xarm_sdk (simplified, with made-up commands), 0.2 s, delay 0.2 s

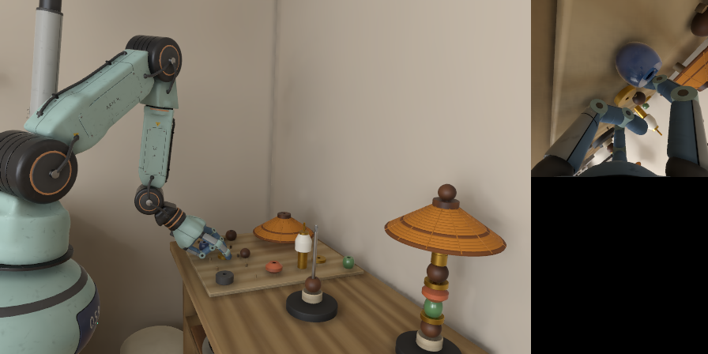R 345 272 835, 73 6 -69, 68 7 73, 60, tips 0 28 102, 37 22 147, -37 22 146. Base. Camera 256 -797 1265, 19 96 -19, 98 -19 3
arm.set_servo_cartesian([345.0, 272.2, 834.5, 133.3, 0.5, 95.0])
arm.set_gripper_position(359)
arm.move_thumb(0.0, 27.9, 102.1)
arm.move_index(37.3, 21.6, 146.5)
arm.move_middle(-37.3, 21.6, 146.5)
base.move(0.0, 0.0, 0.0)

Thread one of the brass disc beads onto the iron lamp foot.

arm.set_servo_cartesian([345.6, 272.4, 834.4, 133.3, 0.5, 95.0])
arm.set_gripper_position(292)
arm.move_index(30.3, 17.6, 147.5)
arm.move_middle(-30.3, 17.6, 147.5)
base.move(0.0, -0.2, 0.0)
